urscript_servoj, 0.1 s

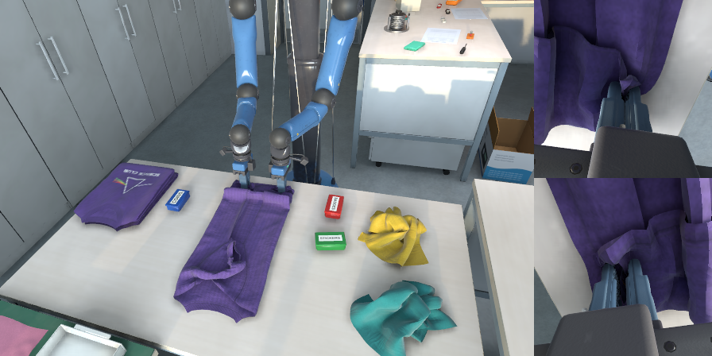R joints -16 23 73 -1 -91 -74, 578 -77 818, 9 0 -100, 100 0 9, 12. L joints -17 22 74 -2 -93 -73, 566 73 816, 7 1 -100, -100 0 -7, 5. Torso joints 697. Base. Camera 1544 420 1713, -72 -30 -63, -32 94 -8
servoj([-0.2797, 0.4091, 1.2707, -0.0209, -1.5923, -1.2960]) # right
rq_move(223) # right
servoj([-0.2957, 0.3916, 1.2926, -0.0266, -1.6163, -1.2721]) # left
rq_move(241) # left
set_torso([0.697])
set_base([0.000, 0.000, 0.0000])

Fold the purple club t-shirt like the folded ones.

servoj([-0.2827, 0.4014, 1.2794, -0.0232, -1.5978, -1.2936]) # right
rq_move(174) # right
servoj([-0.2929, 0.3939, 1.2731, -0.0252, -1.6020, -1.2745]) # left
rq_move(236) # left
